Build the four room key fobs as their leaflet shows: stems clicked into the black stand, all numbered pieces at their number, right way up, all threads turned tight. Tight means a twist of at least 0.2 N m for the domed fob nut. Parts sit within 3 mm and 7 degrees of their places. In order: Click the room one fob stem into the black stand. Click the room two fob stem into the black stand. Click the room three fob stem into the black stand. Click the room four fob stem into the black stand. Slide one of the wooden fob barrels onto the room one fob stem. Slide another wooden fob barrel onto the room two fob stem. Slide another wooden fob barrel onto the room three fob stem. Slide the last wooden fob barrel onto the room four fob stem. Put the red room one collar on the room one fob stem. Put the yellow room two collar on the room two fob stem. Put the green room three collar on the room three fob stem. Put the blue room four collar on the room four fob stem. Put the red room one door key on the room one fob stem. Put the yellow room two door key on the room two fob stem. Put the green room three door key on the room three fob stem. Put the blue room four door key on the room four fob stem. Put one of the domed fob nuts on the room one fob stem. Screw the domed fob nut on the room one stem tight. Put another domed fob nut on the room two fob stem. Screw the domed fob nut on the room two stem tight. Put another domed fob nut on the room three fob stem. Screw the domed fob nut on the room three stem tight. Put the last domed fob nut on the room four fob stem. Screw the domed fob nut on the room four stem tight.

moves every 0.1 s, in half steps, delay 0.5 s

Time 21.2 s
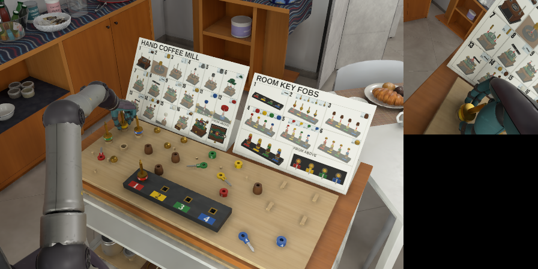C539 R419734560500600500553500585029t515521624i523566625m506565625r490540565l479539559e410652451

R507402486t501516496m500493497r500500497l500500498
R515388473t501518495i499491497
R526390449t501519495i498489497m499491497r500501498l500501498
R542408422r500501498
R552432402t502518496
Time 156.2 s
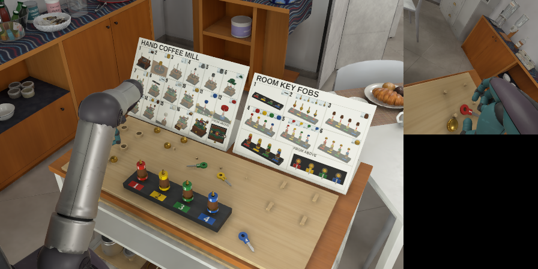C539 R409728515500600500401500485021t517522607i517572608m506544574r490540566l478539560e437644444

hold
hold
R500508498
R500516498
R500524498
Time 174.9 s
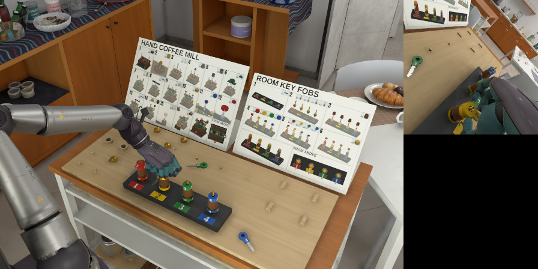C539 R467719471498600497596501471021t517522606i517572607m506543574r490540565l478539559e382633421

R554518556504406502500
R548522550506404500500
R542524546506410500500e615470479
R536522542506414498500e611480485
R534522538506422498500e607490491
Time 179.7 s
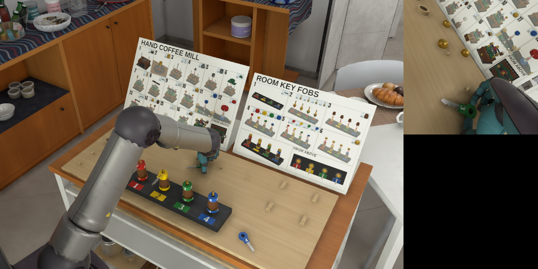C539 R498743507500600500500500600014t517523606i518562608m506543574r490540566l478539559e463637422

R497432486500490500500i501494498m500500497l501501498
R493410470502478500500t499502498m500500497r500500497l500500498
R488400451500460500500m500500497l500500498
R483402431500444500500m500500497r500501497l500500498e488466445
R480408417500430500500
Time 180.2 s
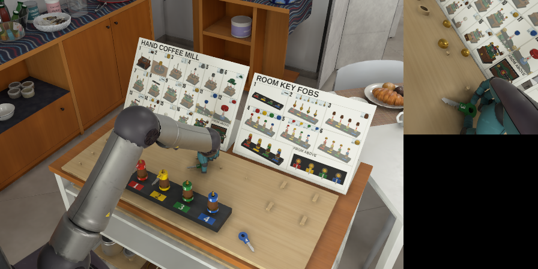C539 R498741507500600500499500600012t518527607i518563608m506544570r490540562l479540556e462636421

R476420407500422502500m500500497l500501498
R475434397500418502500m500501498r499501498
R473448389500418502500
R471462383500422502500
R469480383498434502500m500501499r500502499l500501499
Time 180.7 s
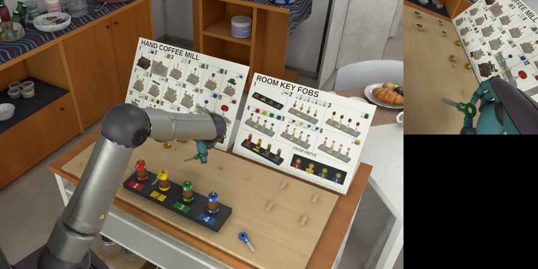C539 R495721496501600500469500595012t517527607i518563608m506544565r490541558l479540553e458628410

R471496389498448502500
R476512409498464502500
R485522441
R491524472
R496516490
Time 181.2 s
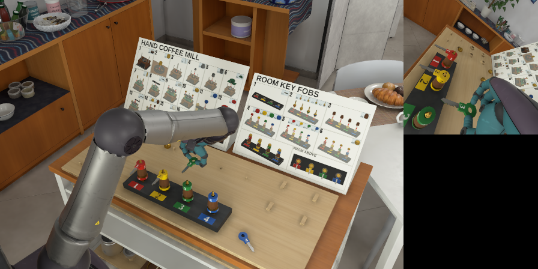C539 R490711473501600501422500563012t517527607i518563608m506545563r490542556l478541551e457624400

hold
hold
hold
R498506498498506500500
R500514500498514502500
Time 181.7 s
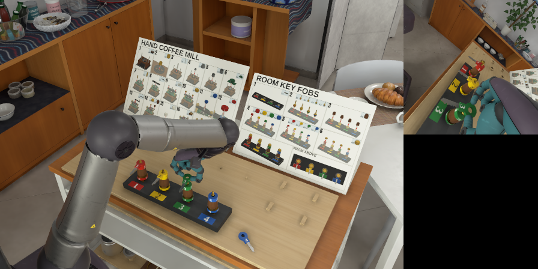C539 R486714461500600500413500550013t517527607i518563608m506545563r490543556l478542550e456623396

R500518500498516502500
R500518500498514502500
R498516500
R498514500500504500500
R498512498
R498510498
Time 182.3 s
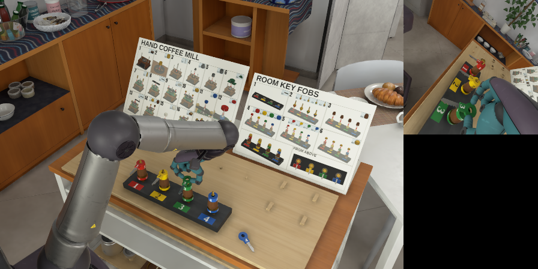C539 R486716461499600499416500554013t517527607i518563608m506545563r490543556l478542550e457623397

hold
R500502498
hold
hold
Rt499501499i500497499
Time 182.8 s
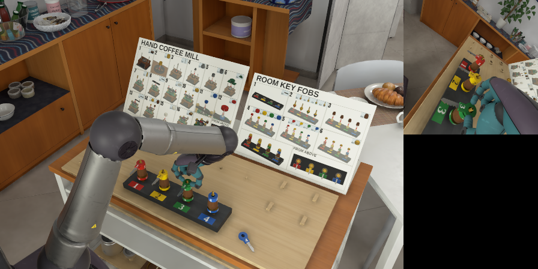C539 R486720461498600498419500558013t517527607i518563608m506545563r490543556l478542550e458623397

Rt500500501i500499500
Rt500498500i500502500
Rt500495500i500504500
Rt499493500i499509500m500499503r500499502l500499501
Rt499494500m500499506r500496504l501498505
Rt499499500i499505500r500499505l500498504
Ri500501499m500500506r500499503l501498506
Rt500502500m500500506r500501505
Rm500499505l501500504
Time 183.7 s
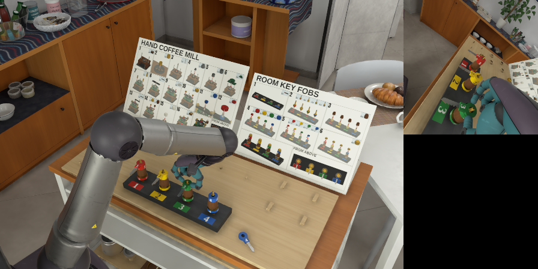C539 R486720461498600498419500558017t517524607i518566608m506545563r490543556l478542550e458623397

R498490498l500500502
R498476498r500500502l500500502
R513460489500510500500
R537452470500524500500
R560454451500546498500r500499501
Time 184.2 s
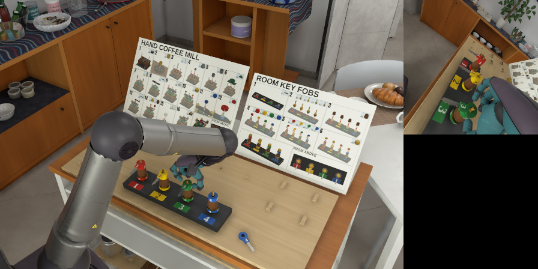C539 R486720461498600498419500558022t516521607i517572607m506544572r490541562l479539557e458623397

R573466441500568498500
R575480439500584498500
R571492441500592498500
R569500445500594498500
R564508447500594498500
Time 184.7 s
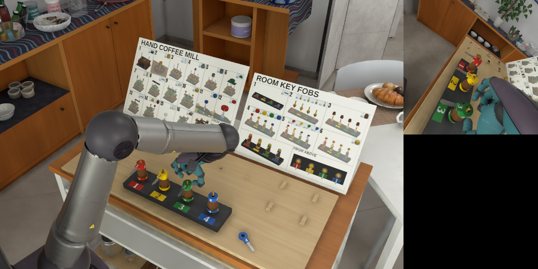C539 R490714459499600498424500565021t516522607i517572607m506543574r490541565l478539560e454621393

R560514449500594498500
R558522453500594498500
R554528454500594498500
R554536454500594498500
R552546456500594498500
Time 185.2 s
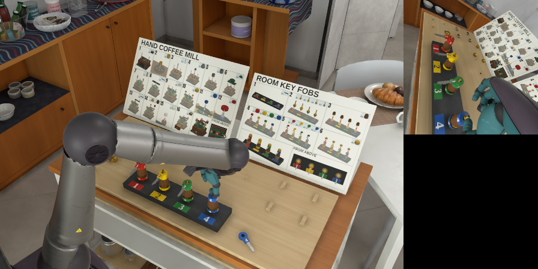C539 R505711447499600499477501597021t516522607i517572607m506543574r490540566l479539560e446617387

R550558458500594498500
R546572462498588496500
R539588468498580496500
R529586475498560498500
R515572487500536498500
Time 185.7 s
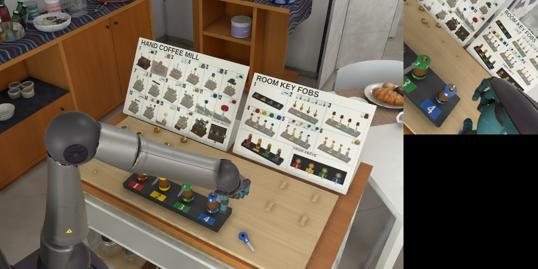C539 R518717437498600500546501589021t516522607i517572607m506543574r490540566l479539560e441616386

R504548494
R500526496
hold
R498502500
hold
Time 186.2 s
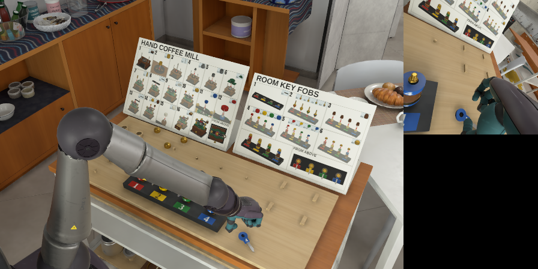C539 R527733430499600500587500548021t516522607i517572607m506543574r490540566l479539560e448619393

hold
hold
hold
R500508498
R500518498
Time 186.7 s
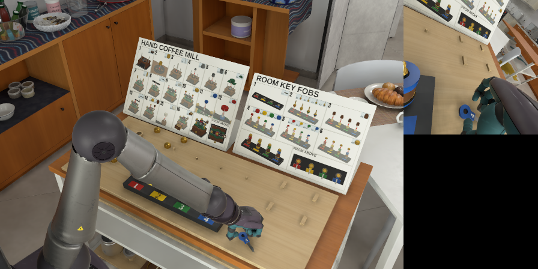C539 R528738429500600500589500545021t516522607i517572607m506543574r490540566l479539560e451620392

R500526498
R500526498
R500522498
R500514500
R498508500
R498504500i500500501
hold
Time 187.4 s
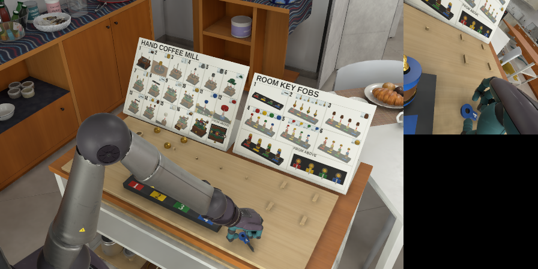C539 R528741429500600500589500545021t516522607i517572607m506543574r490540566l479539560e455621390

Rt501501500
hold
hold
Rt501505500i500496501
hold
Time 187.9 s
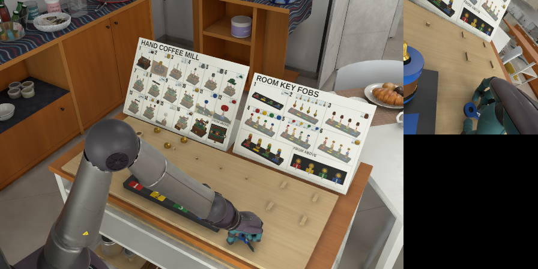C539 R528743429500600501589499545021t516521606i517572607m506543574r490540566l479539560e458622388

Ri500495501
Ri500495500
Rt500502500i501495500
Rt500497500i501495500
Ri500495500
Rt500498500i500500501
Rt500503500i500498500m500500499r500500499l500500499
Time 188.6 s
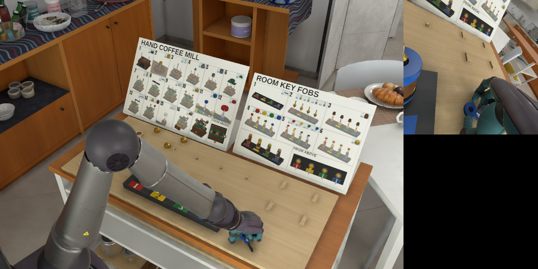C539 R529743429501600501589499545015t517526606i517569608m506543574r490540566l479539560e458622388

Rt500505499i500497499m500500497r500500497l501500497
R496498498t500505499
R496486498t500504499i500496499m500500497r500500497
R496468500498502500500i501496499m500500497r500500497l501501497
R494446504498506500500t501504499i501495499m500500497
R490432508500512500500m500500497r500500497
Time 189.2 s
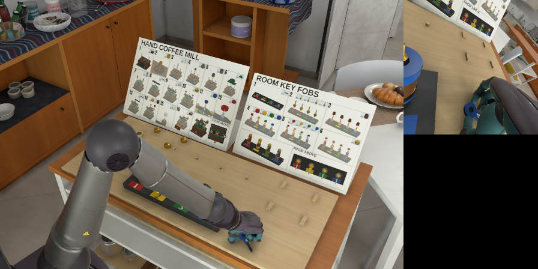C539 R528743429500600501589499545014t517526606i517566607m506543573r490540565l478539559e458622388

R488434509500520500500m500500497r500500497l500500498e411486564
R486442509500526500500t500505498m500500497l500500498
R485450511500530500500
R485452511500532500500m500501497r500501498l500501498e425502557
R483454513500534500500e426506553
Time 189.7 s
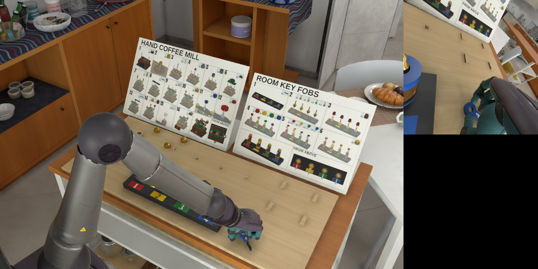C539 R528738430500600500590500543011t518528606i518565608m506543568r490540561l479540555e448619396

R479452515500538500500e421512557
R473452521500544500500m500501499r499501499l500501499e413520562
R469448525498550500500e409528568
R456448536498560500500
R442446549498570500500r500502499
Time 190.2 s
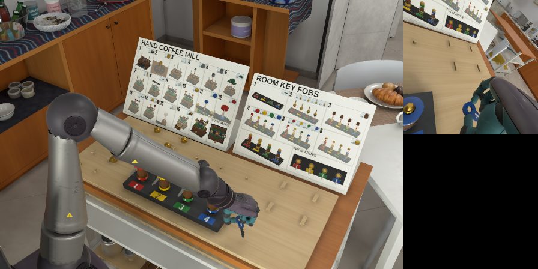C539 R524726432499600500597500525011t518528607i518565608m506544564r491541557l479540552e431618408

R429460561500566498500
R425478563500554498500
R442504547500534500500
R465520526
R486522509500506502500
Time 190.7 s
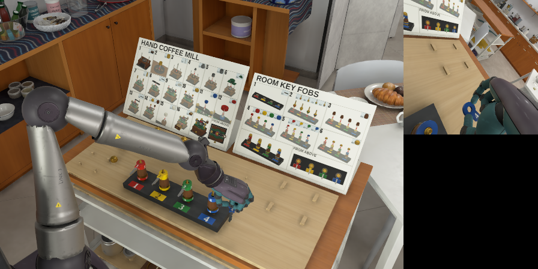C539 R518716438499600500599501488012t518528607i518565608m506545563r490542556l478542551e410626424

hold
hold
hold
hold
R500506496500488500500
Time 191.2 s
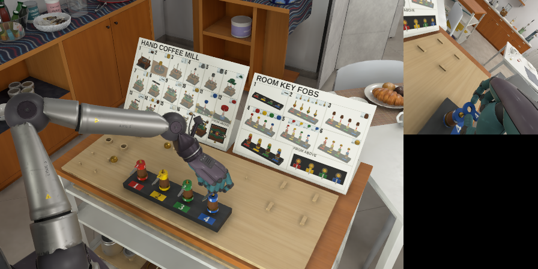C539 R506714448500600500591500459012t518528607i518565608m506545563r490543556l478542551e397636435

R502514494500476500500
R500518494500472500500
R500518494500474500500
R500514496
R500514496500492500500
R500512498
